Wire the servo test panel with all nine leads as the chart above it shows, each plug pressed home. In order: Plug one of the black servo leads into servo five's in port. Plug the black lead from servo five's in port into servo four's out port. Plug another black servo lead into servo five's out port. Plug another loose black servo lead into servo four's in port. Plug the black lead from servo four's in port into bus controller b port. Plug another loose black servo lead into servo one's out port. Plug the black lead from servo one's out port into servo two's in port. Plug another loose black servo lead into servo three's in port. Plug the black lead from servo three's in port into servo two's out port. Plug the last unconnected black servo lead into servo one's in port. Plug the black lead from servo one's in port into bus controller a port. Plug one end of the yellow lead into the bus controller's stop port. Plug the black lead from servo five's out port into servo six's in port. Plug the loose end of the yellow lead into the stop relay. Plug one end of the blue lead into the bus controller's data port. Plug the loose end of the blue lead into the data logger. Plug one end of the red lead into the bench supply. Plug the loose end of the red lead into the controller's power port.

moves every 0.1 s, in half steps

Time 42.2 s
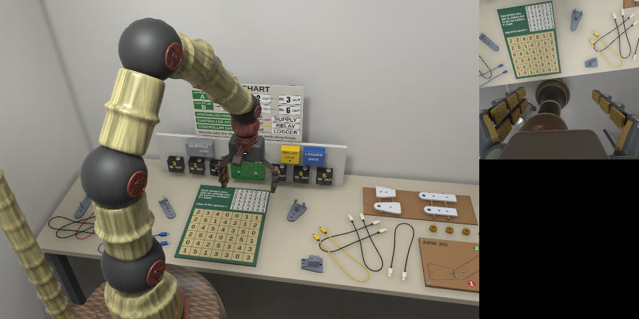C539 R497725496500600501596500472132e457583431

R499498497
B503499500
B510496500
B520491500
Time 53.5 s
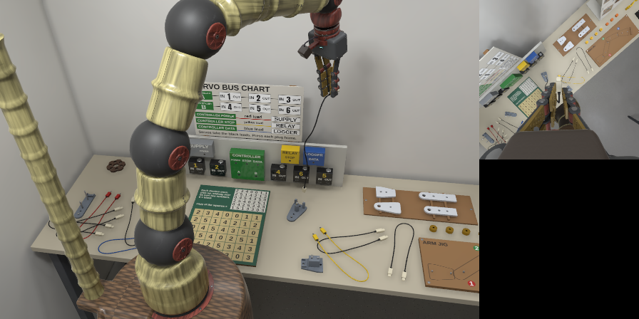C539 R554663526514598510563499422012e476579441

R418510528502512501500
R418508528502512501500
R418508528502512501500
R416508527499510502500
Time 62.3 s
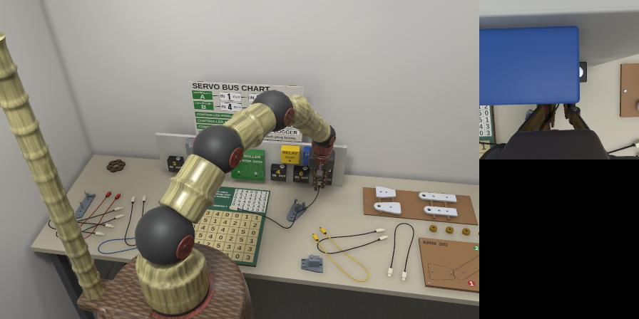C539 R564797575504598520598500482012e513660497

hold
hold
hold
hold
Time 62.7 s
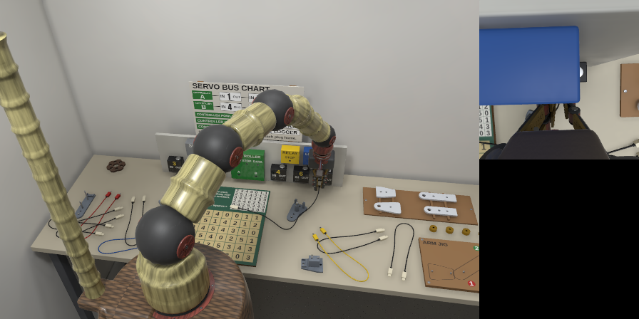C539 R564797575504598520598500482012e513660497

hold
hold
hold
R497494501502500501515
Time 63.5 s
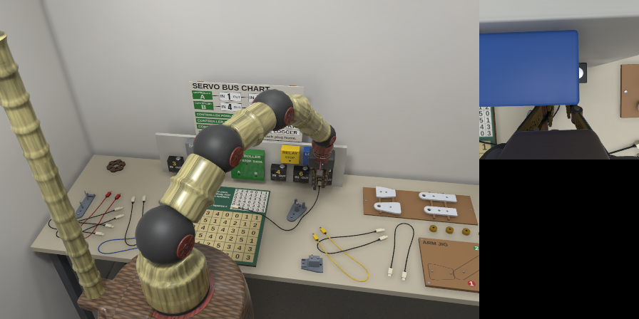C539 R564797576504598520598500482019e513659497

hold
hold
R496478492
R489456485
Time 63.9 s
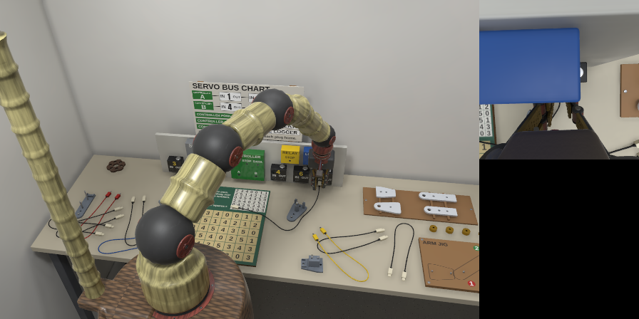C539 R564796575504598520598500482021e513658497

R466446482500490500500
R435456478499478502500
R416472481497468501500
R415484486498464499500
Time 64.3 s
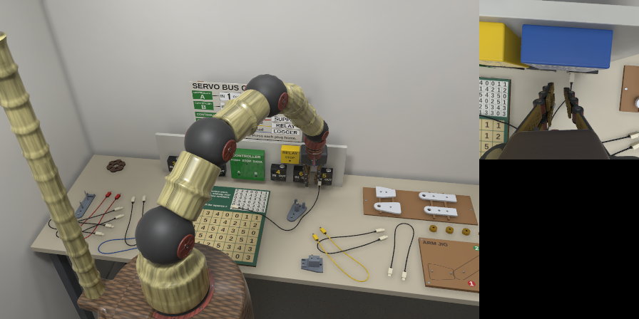C539 R553787571502598521600499495021e508646494

R420496486499460502500
R425498485499460502500
R429496487499460502500
R430496486497460501500
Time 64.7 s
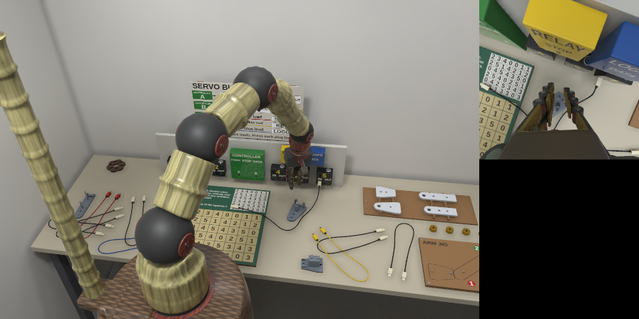C539 R537787569496598520597499523021e502641494

R430496486499460502500
R433498485500460500500
R434496486500460500500
R433496485498460499500
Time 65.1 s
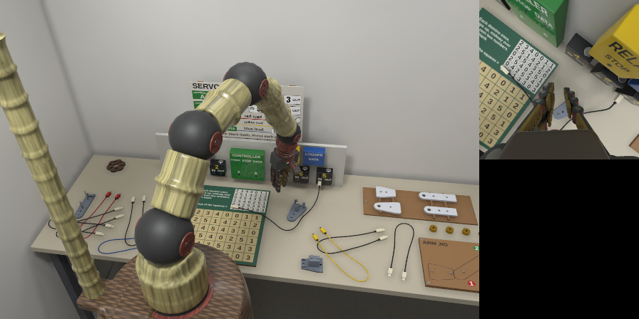C539 R523787566491598517587499550021e496638495

R434496486500460500500
R433496488499460502500
R433498485499462502500
R430496486498462499500
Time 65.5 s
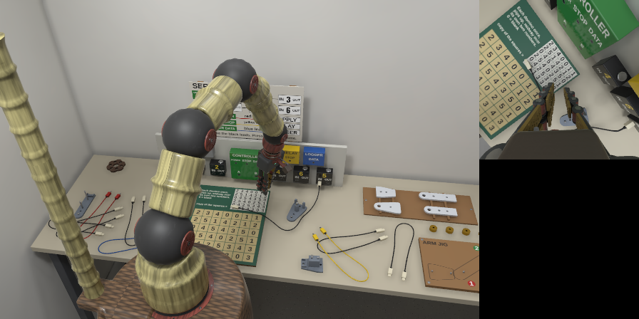C539 R510787564487598513569499572021e490636496

R426502484498460499500
R424504484500460500500
R426516484500464500500
R434524486500468500500
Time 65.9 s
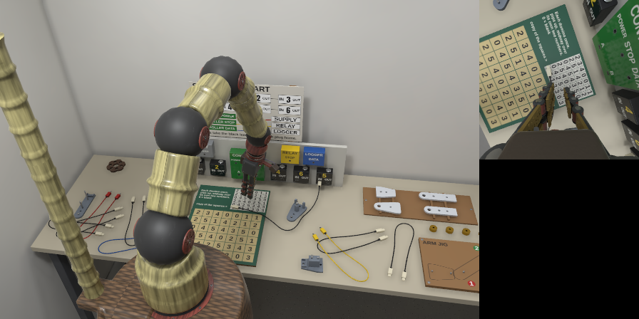C539 R494789561486599509546499589021e482635497

R449528489499476502500
R467526492
R481520492
R490514493502498501500
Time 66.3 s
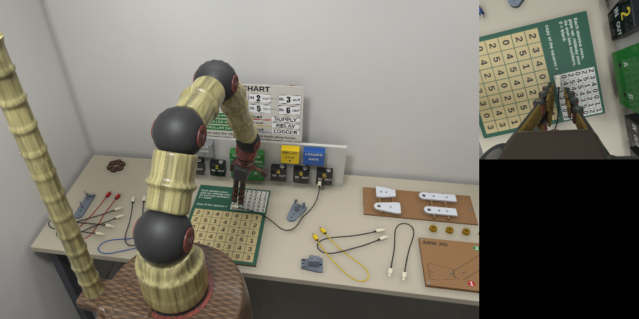C539 R486795560484599507537500593021e479639500

R495504497
hold
hold
R501498498
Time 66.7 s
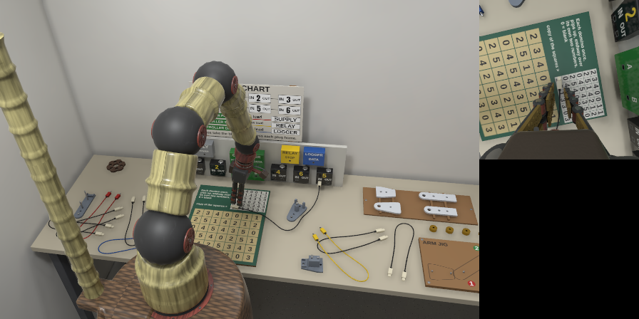C539 R485796559484598507536499593021e478639500

hold
hold
hold
R504496498
hold
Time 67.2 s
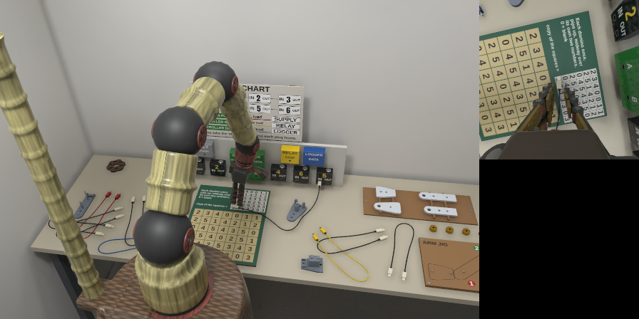C539 R485796560484598507536499593021e479639500

hold
hold
R499516497500502500500
R501534498
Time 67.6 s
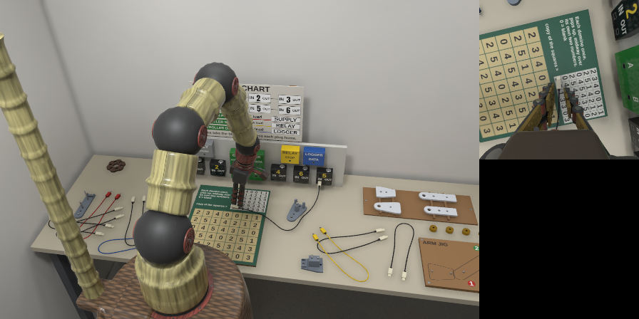C539 R486797560484598507536499593021e479640500

R501540496
R501532498
R502520497
R501512496
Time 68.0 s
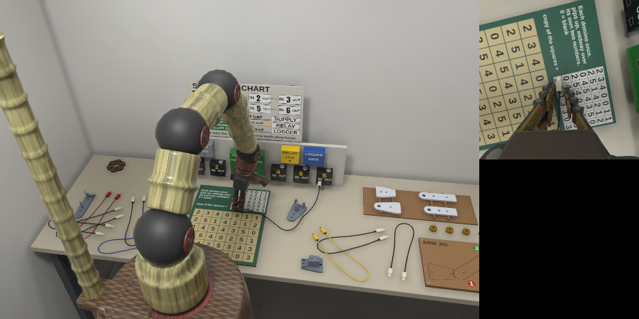C539 R486805559484598507537499593021e480647502

R501502498
hold
hold
R499502497500500500479
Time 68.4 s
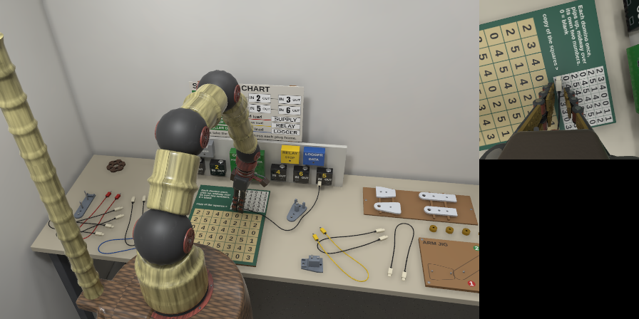C539 R486805559484599507537499593021e480647503

hold
hold
hold
hold
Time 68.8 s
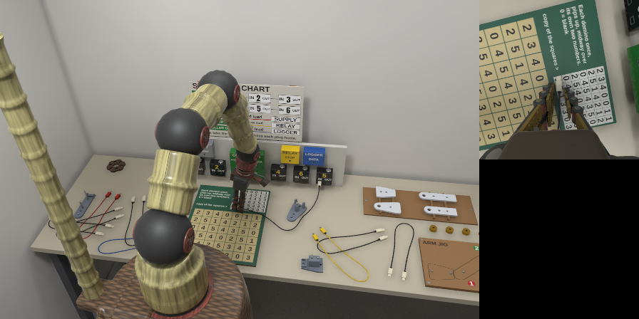C539 R486805559484599506537500593018e479647503

hold
R502500501
hold
hold
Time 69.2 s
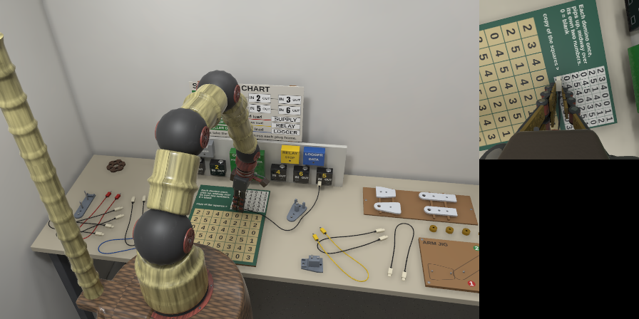C539 R486806559484599506537500593012e479647503

hold
R504486501
R506464502503502499500
R512446503500512500500
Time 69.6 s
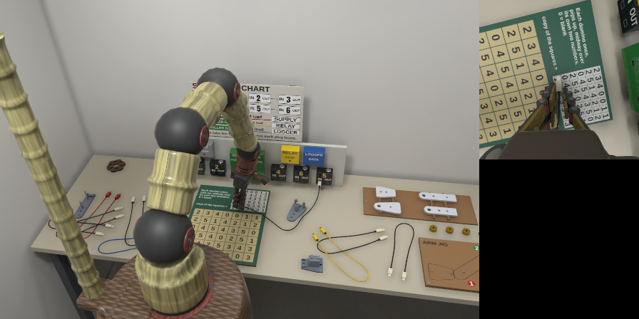C539 R486801560485599508538499592012e479645502

R521442505500526500500
R530452509500536500500
R536464510499540502500
R541474514499540502500
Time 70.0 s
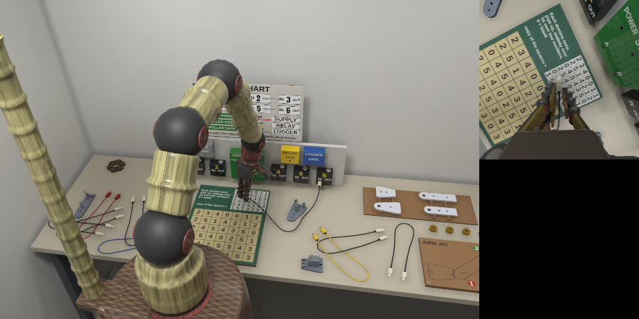C539 R493793562486598511560499580012e481638499

R541484514500540500500
R541490514501542498500
R540492513500542500500
R540492513500540500500
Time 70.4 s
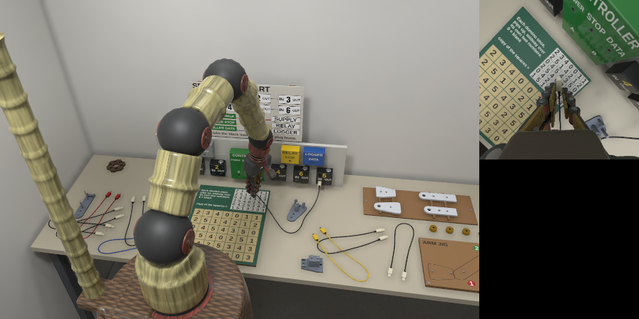C539 R501791565490598514581500558012e485637498

R540494513501540498500
R541498511501540498500
R539498510500540500500
R540496513500540500500
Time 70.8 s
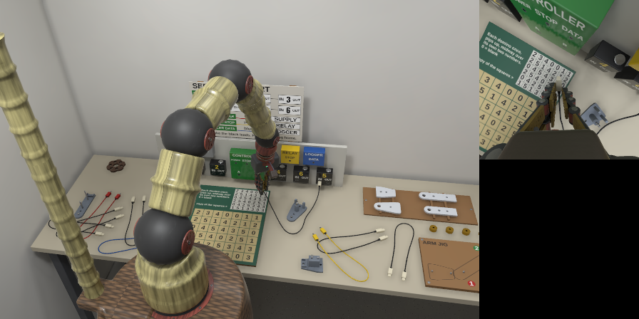C539 R510791568494598517594500533012e488638499

R540498513501540498500
R541500514501540498500
R542500517501540498500
R542502517500540500500
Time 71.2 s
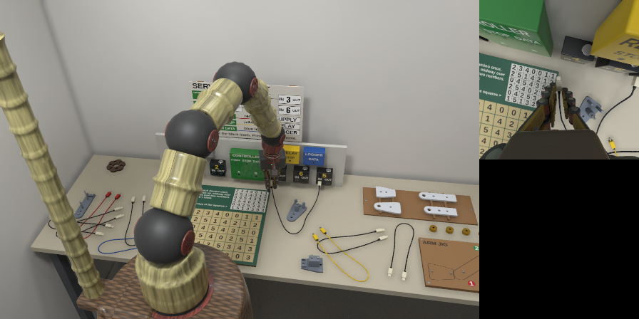C539 R518792572500598518600500504012e491640500

R545506519501540498500
R540510520501534498500
R530514520501526498500
R520514516501516498500
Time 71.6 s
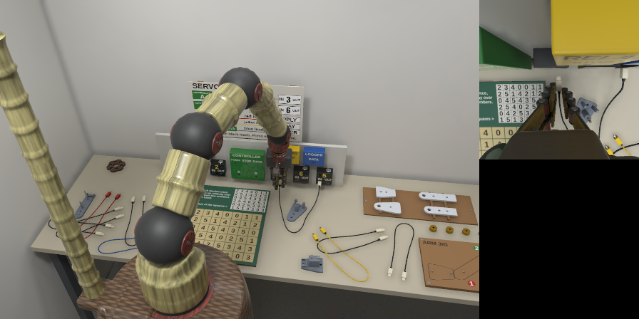C539 R526795576504598517598500482012e493645502

R508512510
R501504506
R499500502
hold
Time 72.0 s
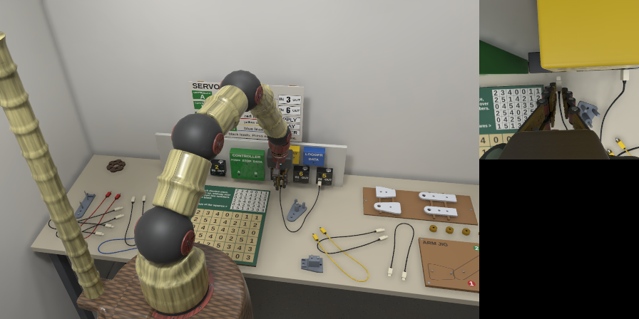C539 R527797578504598518598499481012e494648503

R499496497
hold
R500496500
R501496506499500502500
R500496510
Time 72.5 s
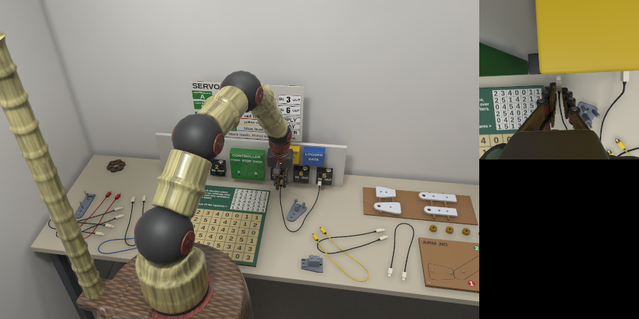C539 R527796579504598517598500481012e494649503

R502496511497498501500
R502498511
R502498511500500500500
R503496514
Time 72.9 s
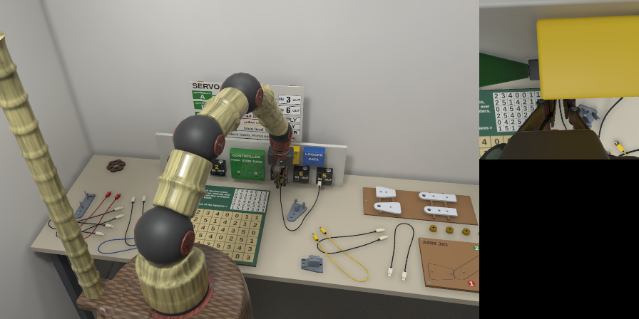C539 R527797581503599516598500481012e494651504

R504496519
R505496521
R503496517
R502496508
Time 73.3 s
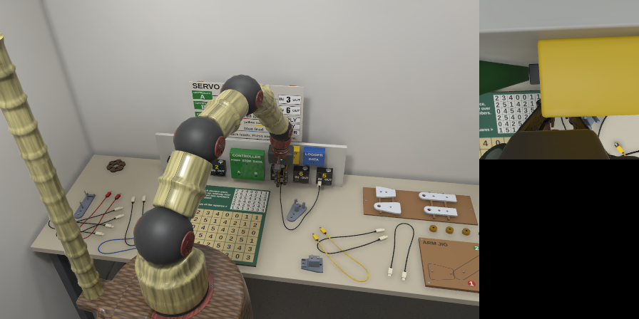C539 R528797582503599515598500481012e494653505

R501496503
R500496500
hold
hold
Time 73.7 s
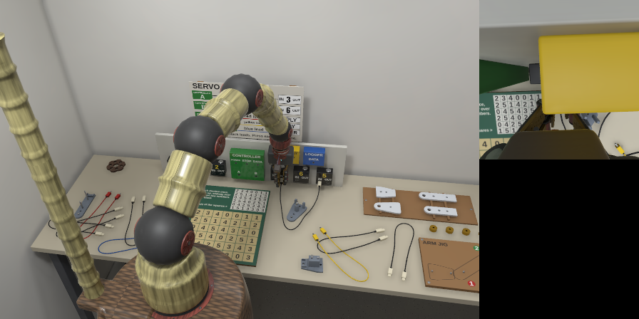C539 R528797582503599516598500481012e494652505

R500496500501500498515
R500496500503500499509
hold
hold
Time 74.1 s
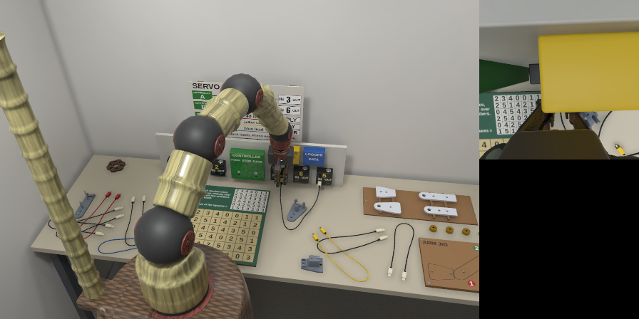C539 R528797582503598517598500481013e494652505

R500496500500500500500
hold
R498482492
R498460482
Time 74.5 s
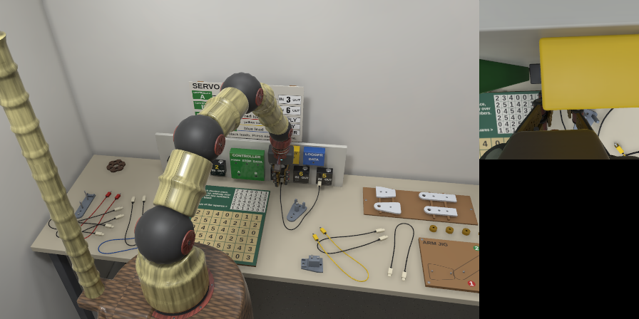C539 R528795582503599517598500481021e494651505

R518450466500504500500
R551460447500510500500
R578480432500518500500
R589492427500526500500
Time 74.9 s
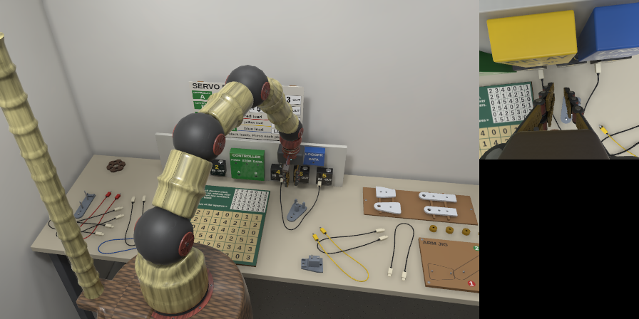C539 R539789571505598517596500472021e498642498

R589496427499530502500
R589496427500534500500
R589496427498538499500
R587496426498538499500
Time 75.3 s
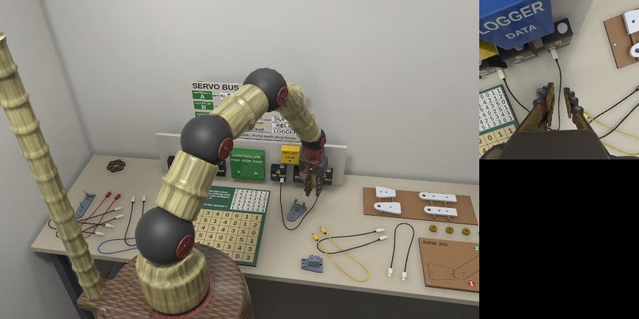C539 R558789556508599515586500449021e508641491

R584496427498538499500
R584498427501540498500
R583498428499540497500
R584496427498540499500
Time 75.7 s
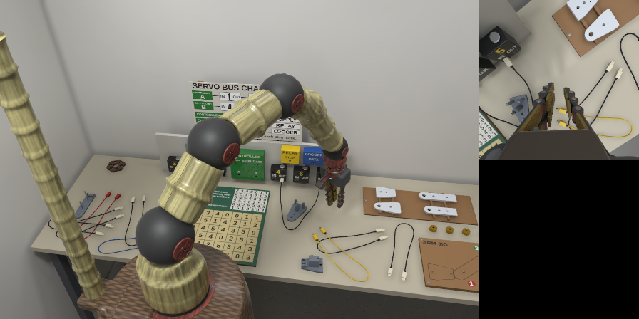C539 R576789541512598512568501427021e517641483

R586496428498538499500
R586496428501538498500
R586498428499536497500
R586504428498534499500
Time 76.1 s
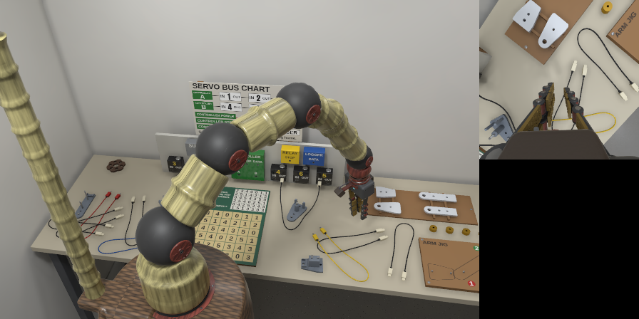C539 R594789526515598509547501412021e526643475

R576516436498528499500
R561526447499522497500
R542528463499514497500
R526526476
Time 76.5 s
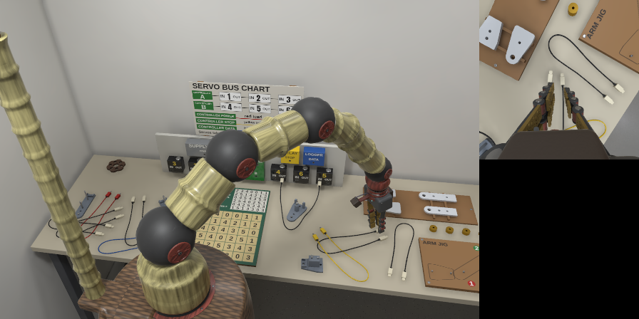C539 R607795516516599506534501406021e534650470

R515520486
R506514492
R503504495
R499500497
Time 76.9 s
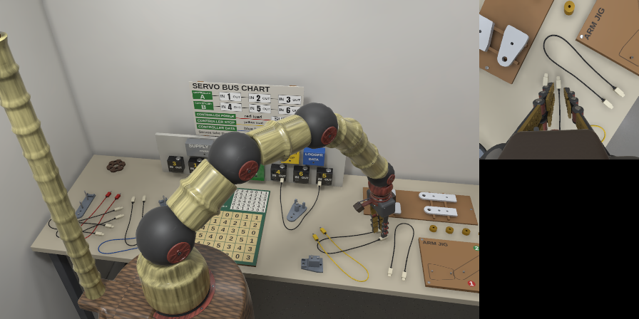C539 R609798514517598506534500406021e536654469

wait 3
R497496498
hold
R494494498
hold
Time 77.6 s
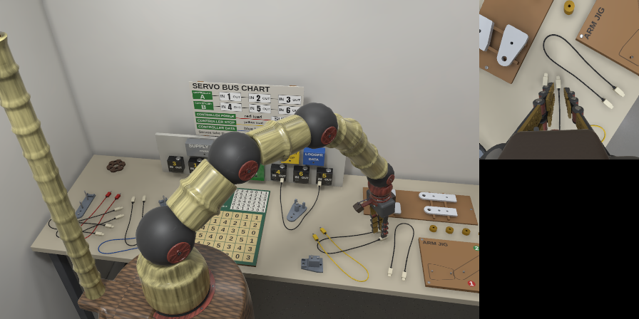C539 R608798514517598506534500406021e536654469

hold
hold
R498514499
R497532501502498501500
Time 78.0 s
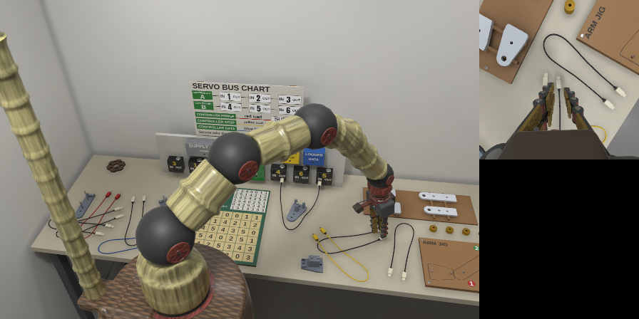C539 R608800514517598506534500406021e536654469

R497540501
R502530501
R498520499
R497512498
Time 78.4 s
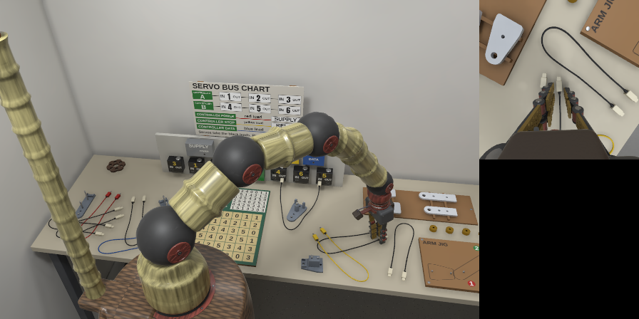C539 R608807515516598507535501406021e537661470

R497502498
hold
hold
R497500498500500500479
hold
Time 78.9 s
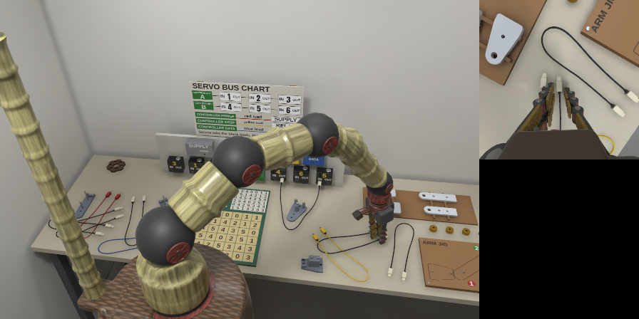C539 R608807515516598507535501406021e537661470

hold
hold
hold
hold
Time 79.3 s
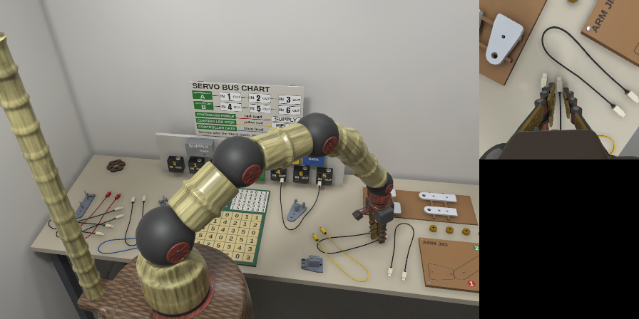C539 R608807515516598507535501406017e537662470

hold
hold
hold
hold
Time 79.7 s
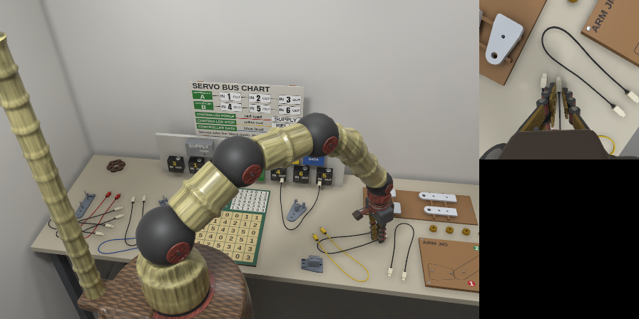C539 R608807515516598507535501406012e537661470

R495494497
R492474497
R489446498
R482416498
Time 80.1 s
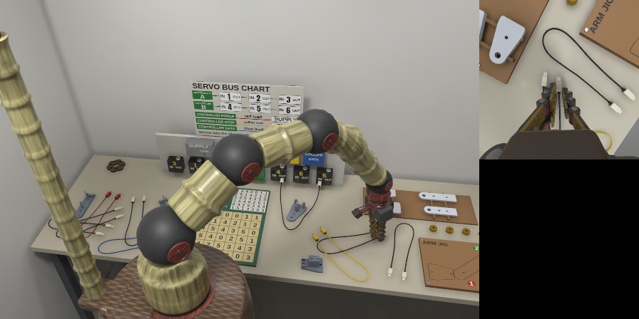C539 R607803514516598507535501406012e536657470

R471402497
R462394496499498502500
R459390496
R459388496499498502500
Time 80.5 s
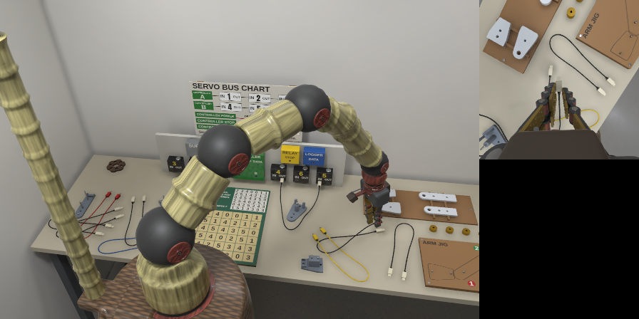C539 R601782514517598508536501407013e529638467

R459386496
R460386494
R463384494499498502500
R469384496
